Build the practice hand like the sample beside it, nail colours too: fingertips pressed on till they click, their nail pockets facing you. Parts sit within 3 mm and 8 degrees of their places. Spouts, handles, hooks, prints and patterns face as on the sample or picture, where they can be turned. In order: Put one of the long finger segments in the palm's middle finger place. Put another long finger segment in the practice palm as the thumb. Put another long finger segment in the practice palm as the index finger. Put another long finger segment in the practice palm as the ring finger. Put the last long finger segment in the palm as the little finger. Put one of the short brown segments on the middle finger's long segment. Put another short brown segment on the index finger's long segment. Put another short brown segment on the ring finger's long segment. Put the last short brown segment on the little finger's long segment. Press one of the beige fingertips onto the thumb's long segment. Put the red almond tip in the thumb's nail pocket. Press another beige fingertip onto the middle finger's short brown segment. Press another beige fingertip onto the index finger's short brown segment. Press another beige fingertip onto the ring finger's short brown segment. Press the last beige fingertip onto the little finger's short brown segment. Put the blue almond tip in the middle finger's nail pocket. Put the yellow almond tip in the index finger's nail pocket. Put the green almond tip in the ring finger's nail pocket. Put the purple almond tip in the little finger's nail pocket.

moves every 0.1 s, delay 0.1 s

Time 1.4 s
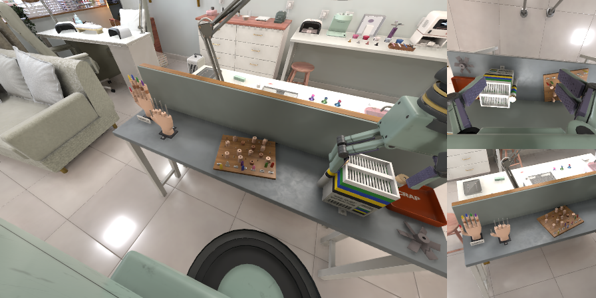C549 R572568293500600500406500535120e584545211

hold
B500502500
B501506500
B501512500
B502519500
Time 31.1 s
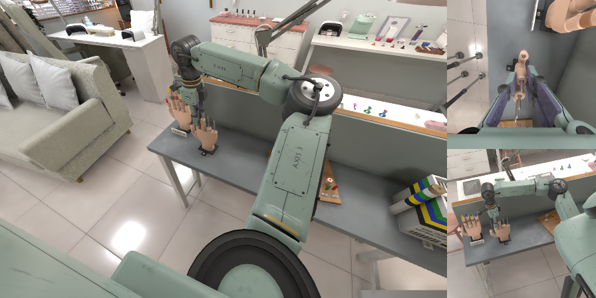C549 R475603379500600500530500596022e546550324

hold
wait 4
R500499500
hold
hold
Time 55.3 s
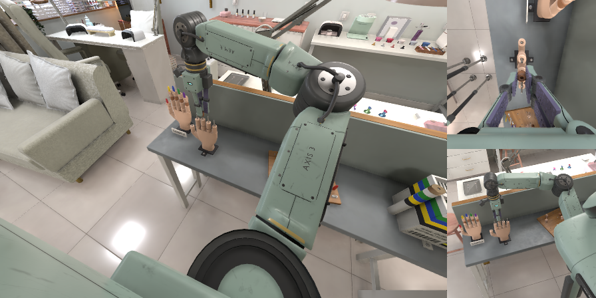C549 R481591376500600500543500590014e549543319

R501507500
R500504500
R499502500500500500510
R500501500
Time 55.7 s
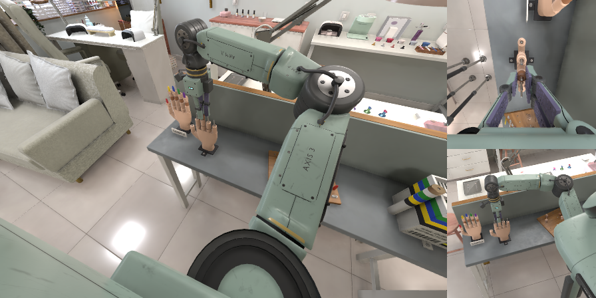C549 R481594376500600500543500590015e550544319

hold
hold
hold
hold
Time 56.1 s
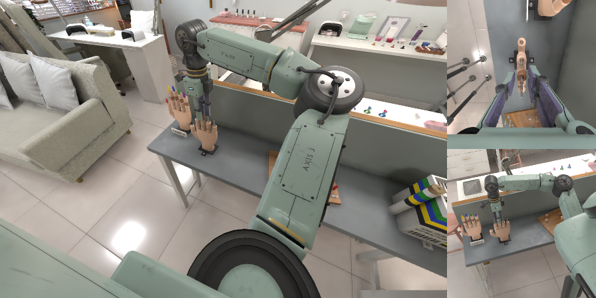C549 R481594376500600500543500590024e550544319

hold
R500487500
R503477499
R516477495500499500500
R534489490500498500500
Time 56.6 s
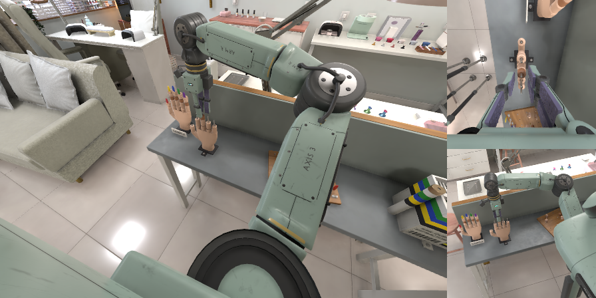C549 R481589376500600500543500590024e550542319

R548504487500495501500
R556514484500492500500
R558520483499490500500
R558521483499488500500
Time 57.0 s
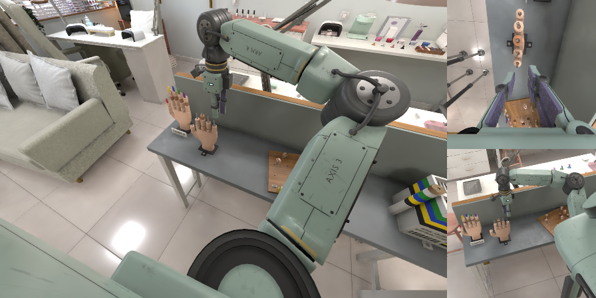C549 R499589371500600501537500593024e564544309

R558521484500487500500
R557520484500487499500
R558521483499487499500
R559522483499486499500
